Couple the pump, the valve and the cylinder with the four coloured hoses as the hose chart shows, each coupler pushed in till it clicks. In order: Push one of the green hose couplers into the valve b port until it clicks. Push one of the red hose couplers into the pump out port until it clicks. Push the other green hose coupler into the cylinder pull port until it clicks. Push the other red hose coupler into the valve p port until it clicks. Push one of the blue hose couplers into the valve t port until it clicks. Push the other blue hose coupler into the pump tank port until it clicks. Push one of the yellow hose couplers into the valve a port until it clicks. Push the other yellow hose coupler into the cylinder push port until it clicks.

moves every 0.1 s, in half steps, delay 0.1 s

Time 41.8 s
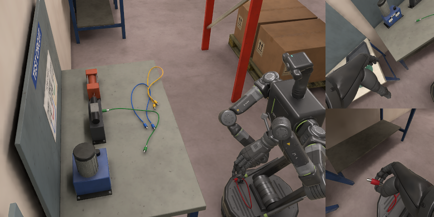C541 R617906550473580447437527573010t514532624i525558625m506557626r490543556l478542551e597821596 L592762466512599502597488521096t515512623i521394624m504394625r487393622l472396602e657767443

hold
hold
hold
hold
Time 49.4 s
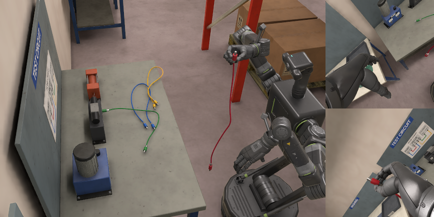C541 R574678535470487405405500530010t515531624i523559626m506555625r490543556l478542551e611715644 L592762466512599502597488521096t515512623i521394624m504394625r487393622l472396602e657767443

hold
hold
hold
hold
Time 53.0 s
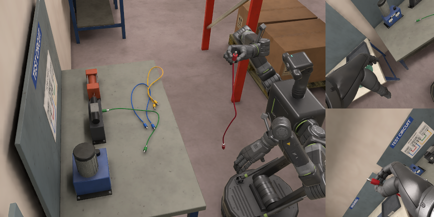C541 R574678535470487405405500530010t514532624i523559626m506556625r490543556l478542551e611715644 L592762466512599502597488521096t515512623i521394624m504394625r487393622l472396602e657767443

hold
B505501500
B514502500
B526504500
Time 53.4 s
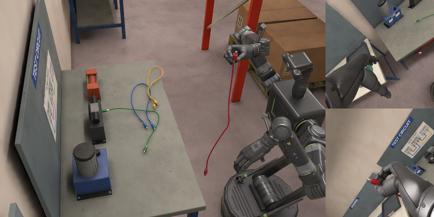C541 R574678535470487405405500530010t514532624i523559626m506556625r490543556l478542551e610715644 L592762466511599502597488521096t515512623i521394624m504394625r487393622l472396602e656767442

B536505500
B545506501
B552508501
B557509500
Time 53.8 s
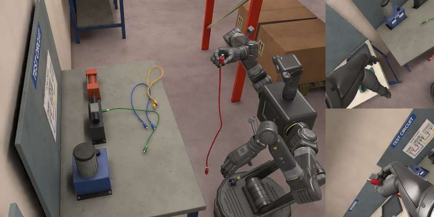C541 R557678528470487405405500530010t514532624i523559626m506556625r490543556l478542551e596715638 L576762460512599502597488522096t515512623i521394624m504394625r487393622l472396602e642767437

B557508500
B556508501
B553508501
B547507500
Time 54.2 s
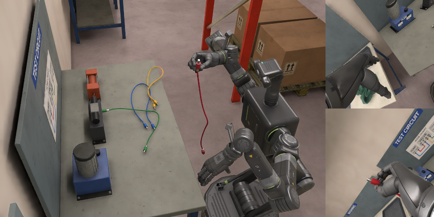C541 R533678519471487405404500529010t514532624i523559626m506556625r490543556l478542551e572715629 L552762450512599503597488522096t515512623i521394624m504394625r487393622l472396602e619767428

B539506500
B530504500
B519502500
hold
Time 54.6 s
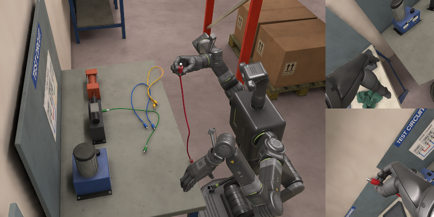C541 R517679513471487405404500529010t514532624i523559626m506556625r490543556l478542551e556715623 L536762444512599503597488522096t515512623i521394624m504394625r487393622l472396602e603767422

B501501500
B501501500
B502500501
B503500501
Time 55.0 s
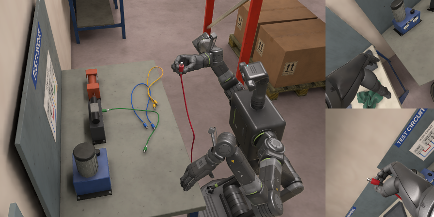C541 R519678513471487405404500529010t514532624i523559626m506556625r490543556l478542551e554715622 L537761445511599502597489522096t515512623i521394624m504394625r487393622l472396602e601767421

B505501500
B506501499
B507501500
B507501500
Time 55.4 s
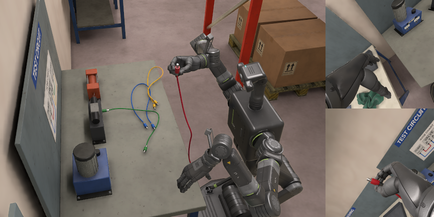C541 R515678512471487405404500530010t514532624i523559626m506556625r490543556l478542551e552715621 L534762444512599503597488522096t515512623i521394624m504394625r487393622l472396602e599767420

B508501500
B508501500
B509501500
B509502500
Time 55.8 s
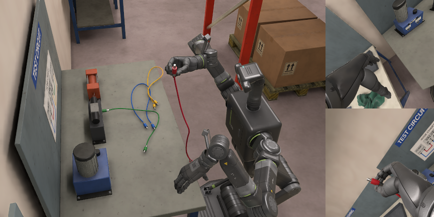C541 R512678511471487405404500529010t514532624i523559626m506556625r490543556l478542551e548715620 L531762442512599503597488522096t515512623i521394624m504394625r487393622l472396602e596767419

B510502500
B510502500
B511501501
B511501501
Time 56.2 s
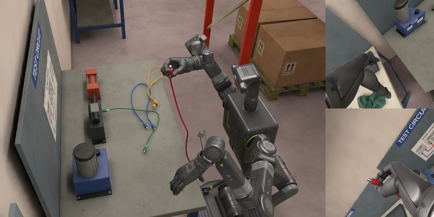C541 R508678509471487405404500529010t514532624i523559626m506556625r490543556l478542551e545715618 L526762441512599503597488522096t515512623i521394624m504394625r487393622l472396602e592767418

B510501500
B510502499
B510502500
B510502500
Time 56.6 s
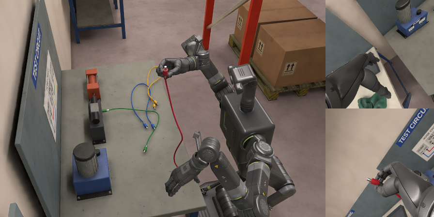C541 R503678508471487405404500529010t514532624i523559626m506556625r490543556l478542551e540715617 L522762439512599502597488522096t515512623i521394624m504394625r487393622l472396602e587767416

B510501500
B509501500
B508501501
B508501500
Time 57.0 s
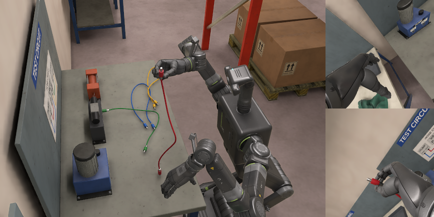C541 R499678506471487405404500529010t514532624i523559626m506556625r490543556l478542551e536715615 L518762437512599503597488522096t515512623i521394624m504394625r487393622l472396602e583767414

B507501500
B506501500
B505501500
B504501500
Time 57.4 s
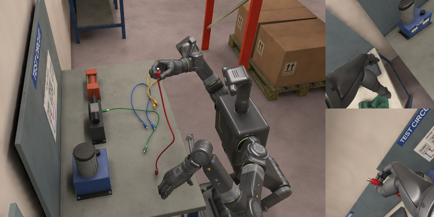C541 R497678505471487405404500529010t514532624i523559626m506556625r490543556l478542551e533715614 L515762436512599503597488522096t515512623i521394624m504394625r487393622l472396602e580767413

B504501500
Rt502521493i498487495
hold
B500500500
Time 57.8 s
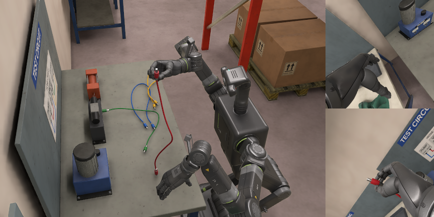C541 R495678504471487405404500529010t514532624i524558626m506556625r490543556l478542551e532715613 L514762436512599503597488522096t515512623i521394624m504394625r487393622l472396602e579767413

B501500500
hold
B501500500
B502500500
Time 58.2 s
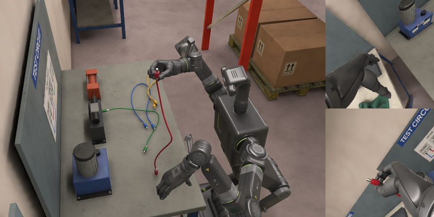C541 R495678504471487405404500529010t513531624i524558625m506556625r490543556l478542551e531715613 L514762436512599502597488522096t515512623i521394624m504394625r487393622l472396602e579767412

B503500500
B503500500
B503501500
B503501500
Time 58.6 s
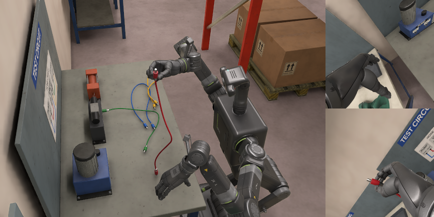C541 R494678504471487405404500529010t513531624i524558625m506556625r490543556l478542551e530715613 L513762435512599503597488522096t515512623i521394624m504394625r487393622l472396602e578767412

B504501500
B504500500
Rt504522492i498488495m500492496 B504500500
B505501500
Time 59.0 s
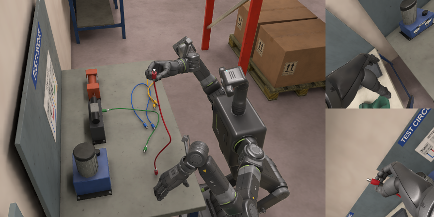C541 R493678503471487405404500529010t513531624i524558625m506556625r490543556l478542551e529715612 L512762435512599503597488522096t515512623i521394624m504394625r487393622l472396602e576767412

B505501500
B505501500
B505501500
B505501500
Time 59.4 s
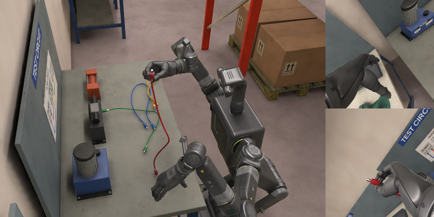C541 R490678502471487405404500529010t514532624i524558625m506556625r490543556l478542551e527715612 L509762434512599503597488522096t515512623i521394624m504394625r487393622l472396602e574767411

B505500500
Rm499490496 B506500500
B506501500
B505501500
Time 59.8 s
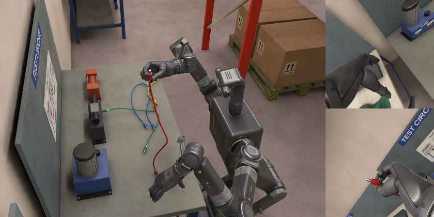C541 R488678502471487405404500529010t514532624i524558625m506556626r490543556l478542551e525715611 L507762433512599503597488522096t515512623i521394624m504394625r487393622l472396602e572767410

B504501500
B504501501
B505501500
B505500500
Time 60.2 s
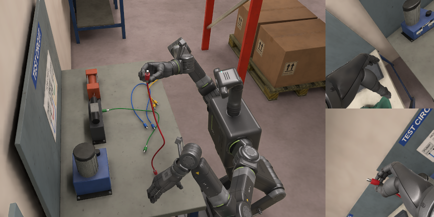C541 R487678500471487405404500529010t514532624i524558625m506556626r490543556l478542551e523715610 L505762432512599503597488522096t515512623i521394624m504394625r487393622l472396602e570767409

B504500500
Rt505522492 B503500500
B503501500
B503501500
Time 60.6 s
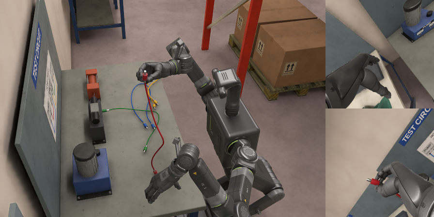C541 R484678500471487405404500529010t514532624i524558625m506556626r490543556l478542551e521715610 L503762432512599503597488522096t515512623i521394624m504394625r487393622l472396602e568767409

hold
B502500500
hold
hold
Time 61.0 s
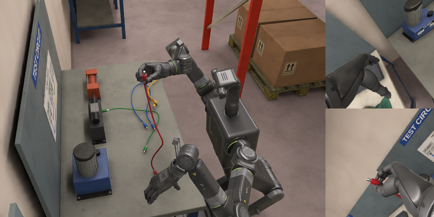C541 R484678499471487405404500529010t514532624i524558625m506556626r490543556l478542551e520715609 L503762431512599503597488522096t515512623i521394624m504394625r487393622l472396602e567767408

hold
hold
hold
R491498494500502500500
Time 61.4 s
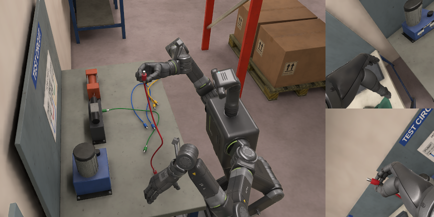C541 R484678500471487405404500529010t514532624i524558625m506556626r490543556l478542551e520715609 L503762431512599503597488522096t515512623i521394624m504394625r487393622l472396602e567767408

R479498482500504500500
R466498469500506500500
R457496461500508500500
R450496454500510500500
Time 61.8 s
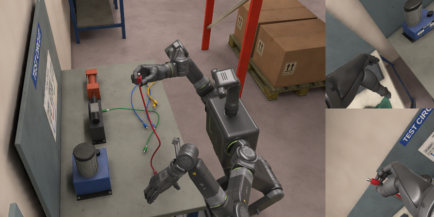C541 R478678495468488406405500532010t514532624i524558625m506556626r490543556l478542551e519715604 L503762431512599502597488522096t515512623i521394624m504394625r487393622l472396602e567767408

R449494452500510500500
R450496454500510500500
R454496458499508501500
R460496464499508501500
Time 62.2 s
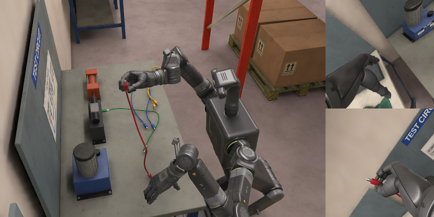C541 R467678484461488408408500539010t514532624i524558625m506556626r490543556l478542551e517715590 L503762431512599503597488522096t515512623i521394624m504394625r487393622l472396602e567767408

R467496471500506500500
R479496479500506500500
R489500489
R511512497500500500500
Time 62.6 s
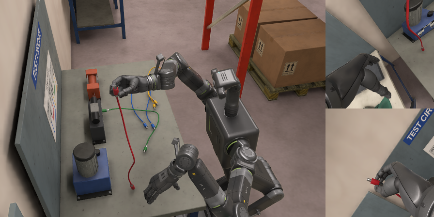C541 R460678477458488410410500543010t514532624i524558625m506556626r490543556l478542551e517717579 L502762431512599503597488522096t515512623i521394624m504394625r487393622l472396602e567767408

R531526505501496499500
R552544509503494500500
R568562511504492499500e502492541
R574574511504492499500
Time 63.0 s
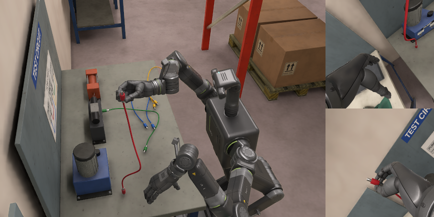C541 R468685477460490409408500540010t515532624i524558625m506556626r490543556l478542551e516717582 L503762431512599503597488522096t515512623i521394624m504394625r487393622l472396602e567767408

R571580513506490497500
R562588514507490496500
R551596516508490494500
R533602518511490491500e485512527
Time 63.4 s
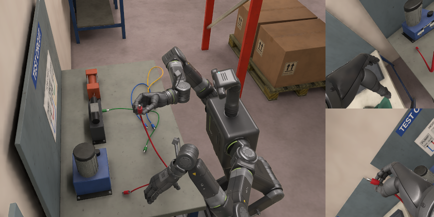C541 R482704479466494406406500534010t515531624i524558625m506556626r490543556l478542551e515717591 L503762431512599503597488522096t515512623i521394624m504394625r487393622l472396602e567767408

R517604520514492489500
R507604521518496487500
R503606523522498483500
R499604524524502479500e487514513
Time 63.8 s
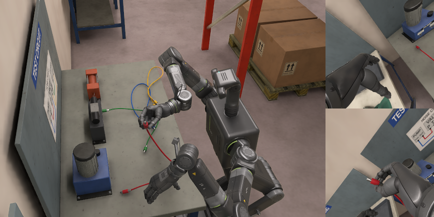C541 R485724483470505405405504530010t515531624i524558625m506556626r490543556l478542551e511720596 L503762431512599503597488522096t515512623i521394624m504394625r487393622l472396602e567767408

R497604528525504477500e490510507
R499600530524506476500e492510503
R497598531525510474500
R497600531528514471500
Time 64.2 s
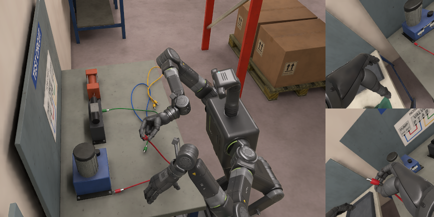C541 R484750489470529409408516535010t515532624i524558625m506556626r490543556l478542551e509723599 L503762431512599503597488522096t515512623i521394624m504394625r487393622l472396602e567767408

R498600534528518471500
R493598538527520470500
R488596541527524470500e487512479
R482594544524528470500e487514476
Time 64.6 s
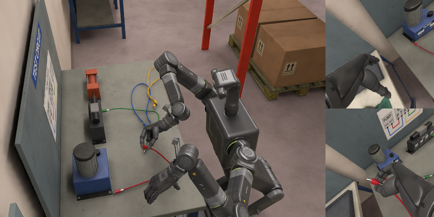C541 R483770495468550420416525549010t515532624i524558625m506556626r490543556l478542551e506727596 L503762431512599503597488522096t515512623i521394624m504394625r487393622l472396602e567767408

R479590547522528471500
R475590551522528471500
R472588554521530470500
R472588557519530469500
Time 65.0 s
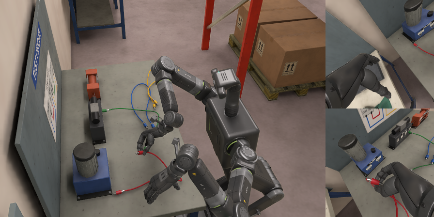C541 R478794507467572439437531571010t515532624i524558625m506556626r490543556l478542551e502731592 L503762431512599503597488522096t515512623i521394624m504394625r487393622l472396602e567767408

R474586558519528469500
R474582561517526469500
R474578564514524469500t504521493i498488496m499490495e479540513
R475568562514520472500
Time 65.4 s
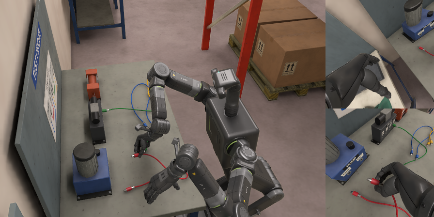C541 R472811518473585454458533585010t515532624i524558625m506556626r490543556l478542551e496741593 L502762431512599503597488522096t515512623i521394624m504394625r487393622l472396602e567767408

R478556554512518476500
R483542543508514480500
R488530533506510486500
R495514520
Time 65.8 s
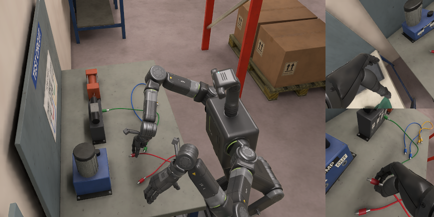C541 R467825530485592465477531592010t515531624i525558626m505556626r490543556l478542551e493748596 L502762431512599503597488522096t515512623i521394624m504394625r487393622l472396602e567767408

R500502508501502499500
hold
hold
R501498501
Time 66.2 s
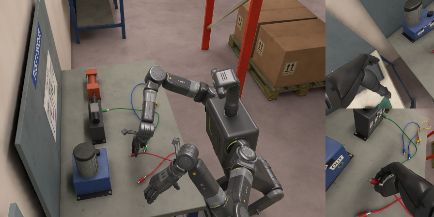C541 R467826532486593466479531593010t515531624i525558626m505556626r490543556l478542551e492749597 L503762431512599503597488522096t515512623i521394624m504394625r487393622l472396602e567767408

Rt502522492m500491495
R500498500
hold
hold
hold
